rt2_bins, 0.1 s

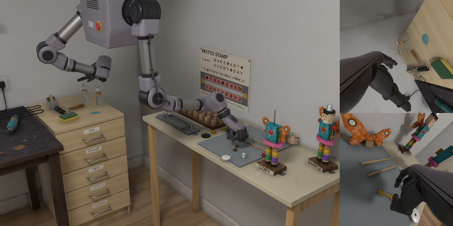R 393 -397 844, 0 0 -100, 46 -89 0, 7, tips 15 31 109, 22 62 110, 5 44 74, -11 40 66, -27 38 59. L 23 484 1012, -69 59 -42, -71 -66 24, 96, tips 15 12 123, 26 -105 124, 5 -106 125, -16 -106 122, -40 -102 103. Base. Camera -762 -1586 1643, 51 78 -37, 83 -56 -3

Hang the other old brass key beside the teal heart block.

0 128 128 125 128 128 125 236 128 128 128 128 128 128 128 128 128 128 128 128 128 128 128 128 128 128 128 128 128 0 128 128 128 128 128 128 128 128 128 128 128 128 128 128 128 128 128 128
